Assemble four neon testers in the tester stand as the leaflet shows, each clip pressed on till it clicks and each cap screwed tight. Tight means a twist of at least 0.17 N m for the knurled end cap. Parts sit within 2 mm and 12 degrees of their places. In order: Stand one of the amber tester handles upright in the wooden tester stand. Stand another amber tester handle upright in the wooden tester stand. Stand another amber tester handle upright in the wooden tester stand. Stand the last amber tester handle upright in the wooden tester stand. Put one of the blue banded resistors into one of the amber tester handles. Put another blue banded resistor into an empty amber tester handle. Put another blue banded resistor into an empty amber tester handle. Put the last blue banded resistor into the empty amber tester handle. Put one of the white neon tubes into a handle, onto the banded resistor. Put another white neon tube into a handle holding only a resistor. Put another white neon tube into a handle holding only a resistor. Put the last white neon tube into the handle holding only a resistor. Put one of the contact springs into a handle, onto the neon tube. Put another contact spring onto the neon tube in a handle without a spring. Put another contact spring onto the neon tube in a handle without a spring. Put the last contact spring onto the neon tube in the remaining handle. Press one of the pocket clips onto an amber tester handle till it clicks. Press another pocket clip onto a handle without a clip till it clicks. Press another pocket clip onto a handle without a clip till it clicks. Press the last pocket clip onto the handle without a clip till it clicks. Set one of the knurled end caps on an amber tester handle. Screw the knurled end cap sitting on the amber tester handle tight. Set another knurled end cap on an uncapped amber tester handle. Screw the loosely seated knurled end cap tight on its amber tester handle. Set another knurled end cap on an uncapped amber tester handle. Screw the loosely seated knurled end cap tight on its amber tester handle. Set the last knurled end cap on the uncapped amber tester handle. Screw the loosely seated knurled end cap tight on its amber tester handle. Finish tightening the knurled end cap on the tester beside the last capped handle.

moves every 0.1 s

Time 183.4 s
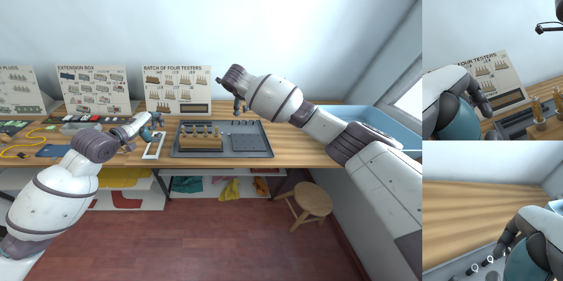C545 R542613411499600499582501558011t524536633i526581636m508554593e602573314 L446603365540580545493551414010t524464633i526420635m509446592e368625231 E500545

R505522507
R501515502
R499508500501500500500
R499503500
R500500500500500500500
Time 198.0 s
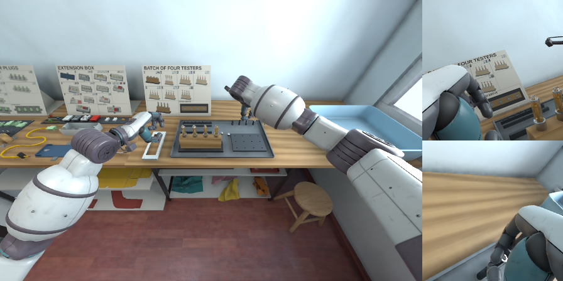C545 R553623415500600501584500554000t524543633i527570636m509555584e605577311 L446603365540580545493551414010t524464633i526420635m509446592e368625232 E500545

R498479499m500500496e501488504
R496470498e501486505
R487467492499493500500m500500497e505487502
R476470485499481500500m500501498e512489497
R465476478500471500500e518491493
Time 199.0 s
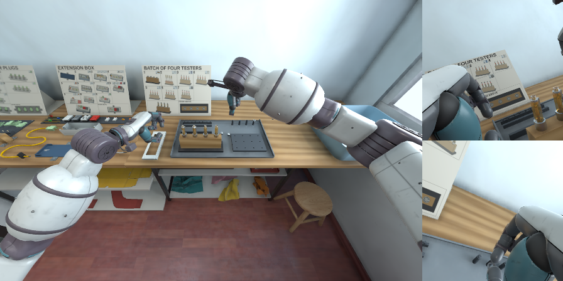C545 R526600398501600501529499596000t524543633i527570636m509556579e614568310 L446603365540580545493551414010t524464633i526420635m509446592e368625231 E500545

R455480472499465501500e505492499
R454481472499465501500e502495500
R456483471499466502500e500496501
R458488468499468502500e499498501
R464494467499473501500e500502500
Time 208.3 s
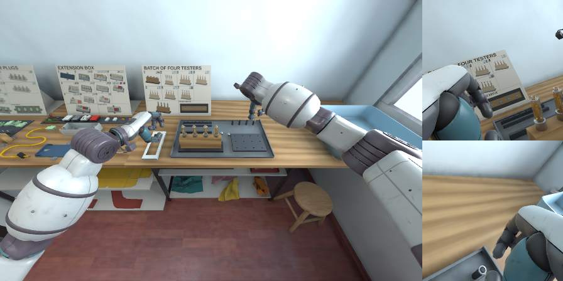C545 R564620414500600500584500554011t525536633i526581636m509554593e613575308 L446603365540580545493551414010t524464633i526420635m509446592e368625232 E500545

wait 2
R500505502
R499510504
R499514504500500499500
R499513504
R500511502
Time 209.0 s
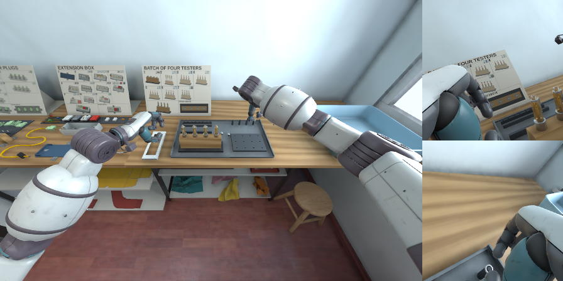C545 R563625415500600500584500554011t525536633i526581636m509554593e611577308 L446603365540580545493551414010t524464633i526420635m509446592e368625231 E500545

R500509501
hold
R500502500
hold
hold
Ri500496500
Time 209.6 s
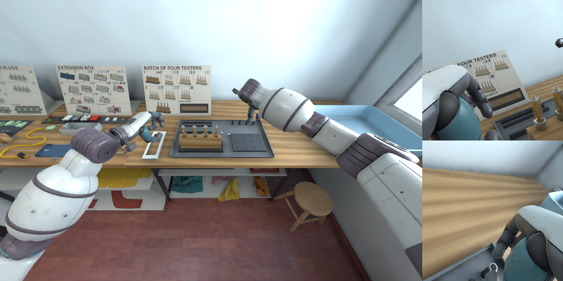C545 R563627415500600501584499554011t525536633i526580636m509554593e611578308 L446603365540580545493551414010t524464633i526420635m509446592e368625232 E500545

Rt500502500i501495500
Rt500503500i501495500
Rt500503500i501495500
Rt499503500i500495500
Rt499503500i500495500
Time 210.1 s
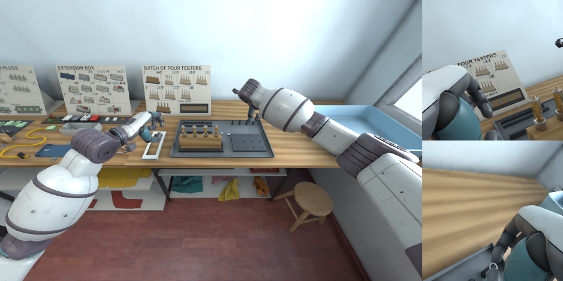C545 R563627415500600501584499554003t524540633i527572636m509554593e611578308 L446603365540580545493551414010t524464633i526420635m509446592e368625232 E500545

Rt500504500i501495500
Rt500504500i501495500
Rt500499500i500499500
Rt500502499i500497498m500500499
Rt501504498i501496497m500500496
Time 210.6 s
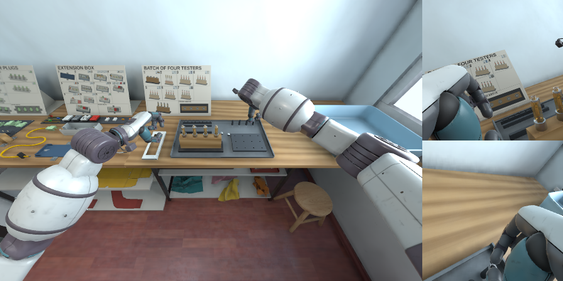C545 R563627415500600501584499554000t524541634i527569636m509554592e611578308 L446603365540580545493551414010t524464633i526420635m509446592e368625232 E500545

Rt501506497i501494496
R500497500m500500496
R499492501t500507497i501493496m500500496
R499486501i501493497m500500496
R500483501m500500496e501490503
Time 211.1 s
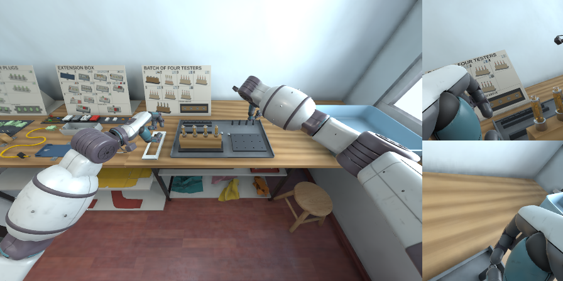C545 R563624416500600501584499554000t524541634i527569636m509555585e611577308 L446603365540580545493551414010t524464633i526420635m509446592e368625232 E500545

R499478499e502488503
R495470497t501507497m500500496e501486504
R486467492500493501500
R476470485499480500500m500500497
R467477477499470500500m500501498
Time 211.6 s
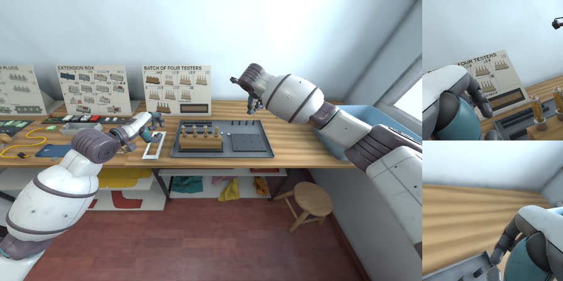C545 R557610411501600500573499568000t524541634i527569636m509555580e614571309 L446603365540580545493551414010t524464633i526420635m509446592e368625231 E500545

R461479473500466500500m500501498e521492489
R457480472500466501500e519492490
R456480472500465501500e515492492
R456481472499465501500e511494494
R456480472499466501500e508494496
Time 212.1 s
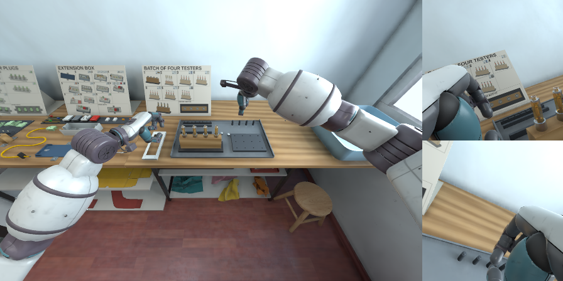C545 R537601399501600501528499596000t524541634i527569636m509556578e622568304 L446603365540580545493551414010t524464633i526420635m509446592e368625231 E500545

R457481471499466501500e506494498
R457481471499466501500e504494499
R458483470499466501500e502495500
R459486468500468501500e499497501
R465494466500473501500e501501499
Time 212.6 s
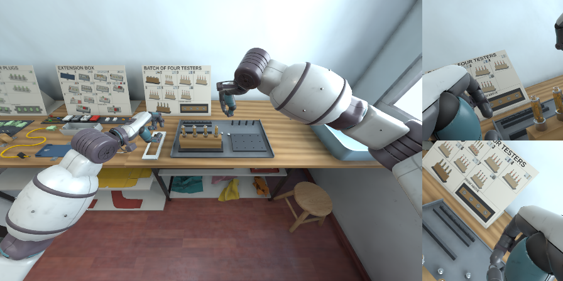C545 R514591381501600501466499594000t524541634i527569636m509556578e623565304 L446603365540580545493551414010t524464633i526420635m509446592e368625232 E500545

R471501465499479502500e502504497
R480509470499486502500
R487513479499492501500
R492515488
R495515495
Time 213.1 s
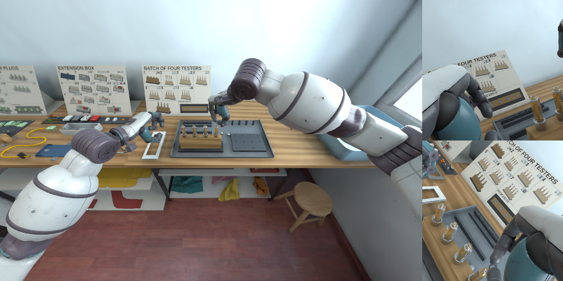C545 R506596370500600500450499587000t524541634i527569636m509556578e624568303 L446603365540580545493551414010t524464633i526420635m509446592e368625231 E500545

R497512499
hold
hold
hold
R500501500t502509496i502492496
R500503500500499500500
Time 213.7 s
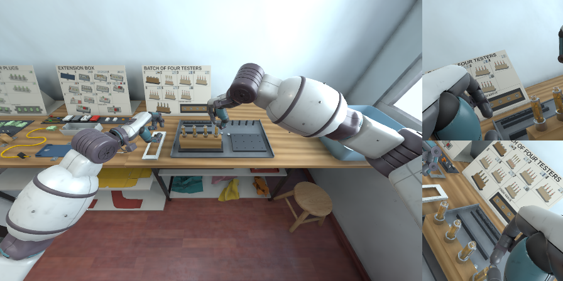C545 R506599370499600500450500587000t524541634i528568636m509556578e623570303 L446603365540580545493551414010t524464633i526420635m509446592e368625232 E500545

R500503501
R500503501
hold
R500502499
R500500500
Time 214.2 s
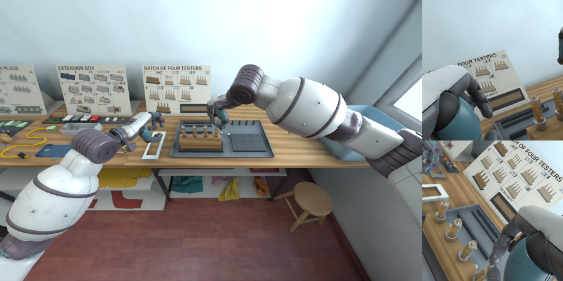C545 R506599370499600500449500586000t524542634i528568636m509556578e624570303 L446603366540580545493551414010t524464633i526420635m509446592e368625232 E500545

hold
hold
hold
hold
hold
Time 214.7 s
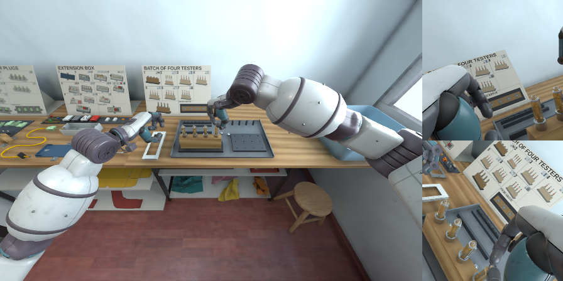C545 R506599370499600500449500586000t524541634i528568636m509556578e623570302 L446603365540580545493551414010t524464633i526420635m509446592e368625232 E500545

R499499499t501505498i500496498
R499498499500501500500m500500501
R499498499
Rm500500502
hold
hold
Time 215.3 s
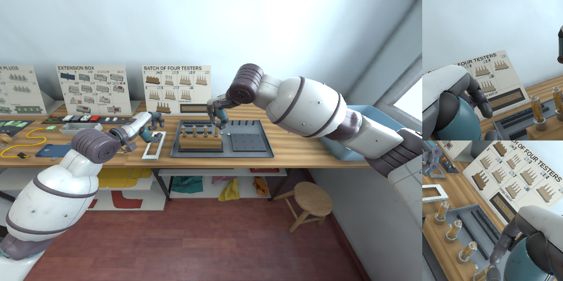C545 R505599370499600500450500587000t524541634i528568636m509556580e623570303 L446603365540580545493551414010t524464633i526420635m509446592e368625231 E500545

hold
R500501500
hold
R500502500
R500502500
hold
R500501500
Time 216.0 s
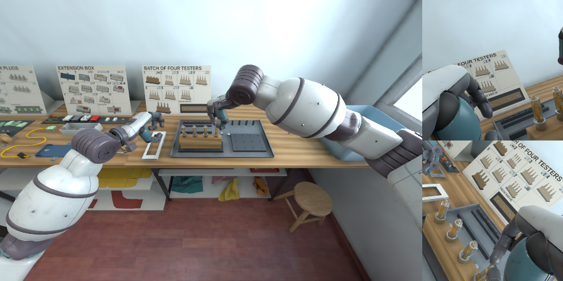C545 R505600370499600500450500587000t524541634i528568636m509556581e623570303 L446603365540580545493551414010t524464633i526420635m509446592e368625231 E500545

R500501501
hold
R500501501
R500502500
R500502499
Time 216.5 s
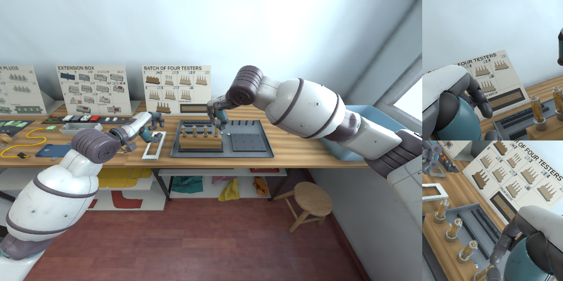C545 R505600370499600500450500587000t524541634i528568636m509556581e623571303 L446603365540580545493551414010t524464633i526420635m509446592e368625231 E500545

R500503499
R500503499
R500503500
hold
hold
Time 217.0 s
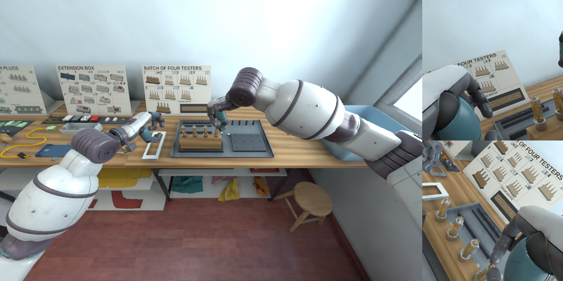C545 R505601370499600500450500587000t524541634i528568636m509556581e623571302 L446603365540580545493551414010t524464633i526420635m509446592e368625232 E500545

hold
R500501500
R500503500
R500504500
R500505500t501506497
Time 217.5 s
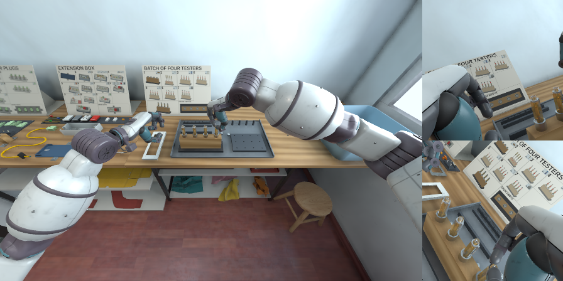C545 R505602370499600500450500587000t524541633i528569636m509556581e623571302 L446603366540580545493551414010t524464633i526420635m509446592e368625232 E500545

R500506500m500500499
R500507500t502507497i501494497
R500508500t502508497
R500509500t502509497i501493497m500500499
R500509500t502508497
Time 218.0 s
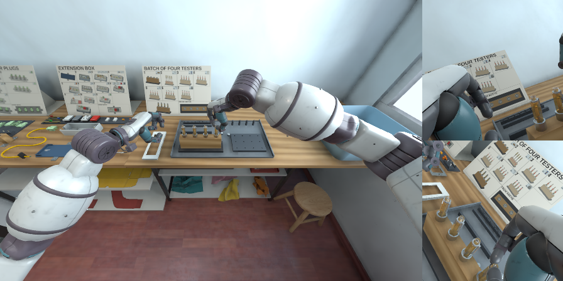C545 R505602370499600500450499587000t524541633i527569635m509556579e623572302 L446603366540580545493551414010t524464633i526420635m509446592e368626232 E500545

R500509500
Rm500500501
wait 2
Rt501505499i501496499
R500507500t500501500i500499500m500500499
Rt500499500i500501500
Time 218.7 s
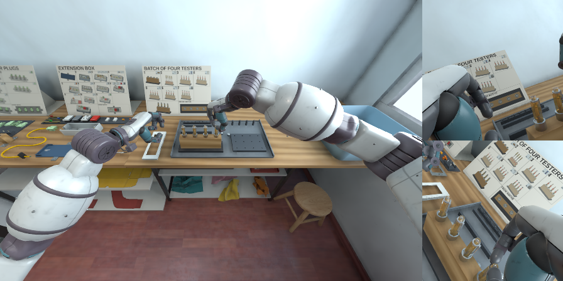C545 R505602370499600500450499587001t524541633i528569635m509556580e623572302 L446603366540580545493551414010t524464633i526420635m509446592e368626232 E500545

R500505500
R500504500t500498500i500502500
R500502500t500497501
R500500500t500493501i499507501m500500501
R500497500t500491501i498514501m500499506
R500490500t500495501i497516502m500500507
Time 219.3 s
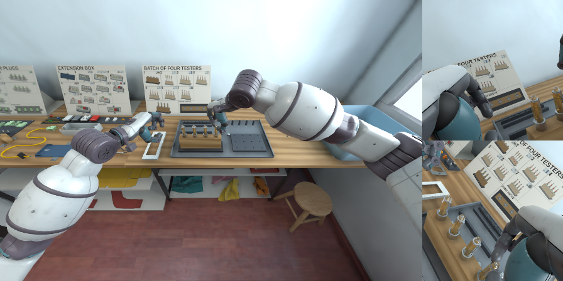C545 R505602369499600500450500587010t524534633i527574634m509555581e623572302 L446603365540580545493551414010t524464633i526420635m509446592e368625232 E500545

R499483502500499500500t500500501i497514501m500500507
R497481506500493500500t500503500i499502500m499500507
R497485510500485500500i500496500m499499506
R496492517500475500500e497490505
R496500523500467500500i500497500m500500502
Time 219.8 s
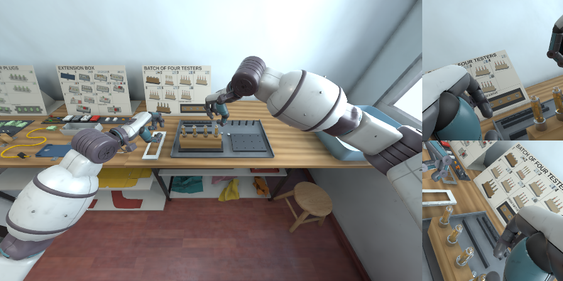C545 R504595373500600500434500575013t524535633i526582635m508554592e622568304 L446603366540580545493551414010t524464633i526420635m509446592e368626232 E500545

R495517525500465500500i500499500
R495537523499468501500
R495550519499472501500
R496551517500475501500
R497545511501484500500
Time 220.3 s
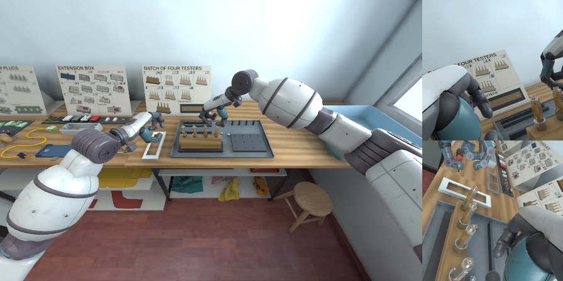C545 R501612384499600499405499531012t524536633i526581635m508554593e613575308 L446603365540580545493551414010t524464633i526420635m509446592e368626231 E500545

R499537506501493500500
R500525501e498509498
R500516500e501504498
R500506500
R500503500
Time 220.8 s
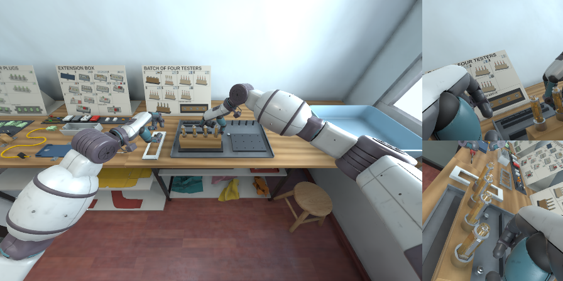C545 R501624385499600500403499525012t524536633i526581635m508554593e611580307 L446603365540580545493551414010t524464633i526420635m509446592e368625231 E500545

hold
hold
hold
R498507498
R495514497
R495518497
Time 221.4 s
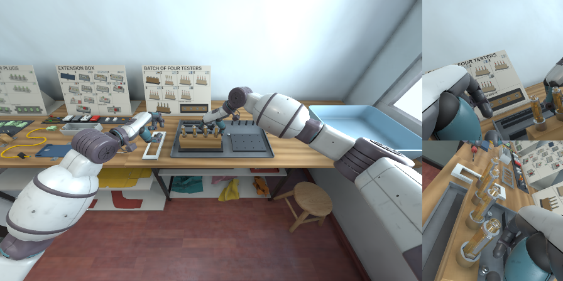C545 R500628385499600500403499525012t524536633i526581635m508554593e610581307 L446603365540580545493551414010t524464633i526420635m509446592e368625231 E500545

R496515498
R498514499
R499511499
R501506500
R501502500
